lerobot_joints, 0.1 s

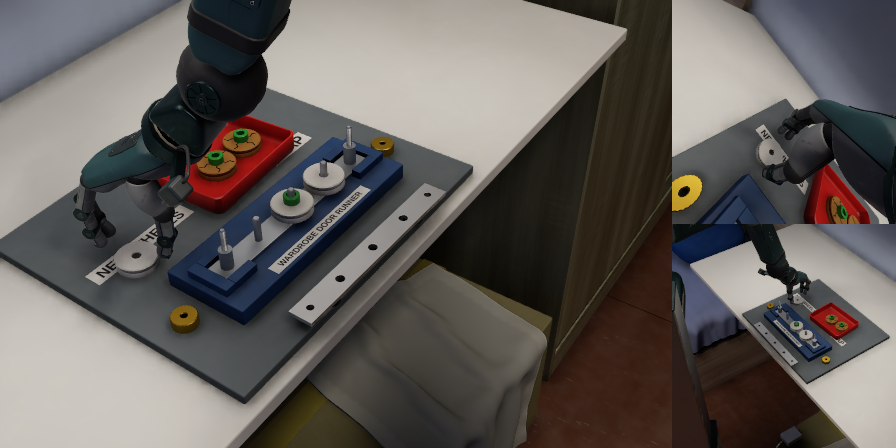R joints 48 84 75 -18 0, 484 -456 46, 2 -3 -100, 66 -75 3, 54, tips 15 13 124, 24 81 125, 7 82 125. Torso joints 937. Base. Camera 600 249 639, -34 -68 -65, -88 47 -3
{"j1.pos": 48.5, "j2.pos": 83.9, "j3.pos": 75.4, "j4.pos": -18.2, "j5.pos": -0.2, "grip.pos": 56, "thumb_x.pos": 14.8, "thumb_y.pos": 12.6, "thumb_z.pos": 124.4, "index_x.pos": 24.3, "index_y.pos": 80.7, "index_z.pos": 125.3, "middle_x.pos": 6.9, "middle_y.pos": 81.6, "middle_z.pos": 125.3, "t1.pos": 936.6, "forward.pos": 0.0, "left.pos": 0.0, "turn_left.pos": 0.0}

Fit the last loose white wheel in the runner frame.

{"j1.pos": 48.5, "j2.pos": 84.6, "j3.pos": 74.6, "j4.pos": -18.2, "j5.pos": -0.1, "grip.pos": 56, "thumb_x.pos": 14.9, "thumb_y.pos": 12.3, "thumb_z.pos": 124.4, "index_x.pos": 24.3, "index_y.pos": 80.9, "index_z.pos": 125.3, "middle_x.pos": 6.8, "middle_y.pos": 81.8, "middle_z.pos": 125.3, "t1.pos": 936.5, "forward.pos": 0.0, "left.pos": 0.0, "turn_left.pos": 0.0}
